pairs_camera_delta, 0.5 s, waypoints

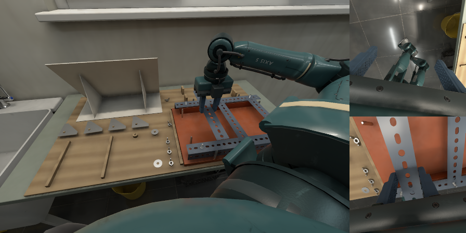R 123 -30 502, 1 73 68, 99 -12 11, 39. L -441 219 41, 0 73 69, 22 -67 71, 110. Base. Head -39 43. Camera 477, 0 -73 -68

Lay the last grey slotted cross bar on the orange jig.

R: position x=-47 y=+21 z=+38 rotation rx=+0.0 ry=-0.3 rz=+0.4 grip=-39 | L: position x=+0 y=+0 z=+0 | base forward=+0 left=+0 turn_left=+0.0
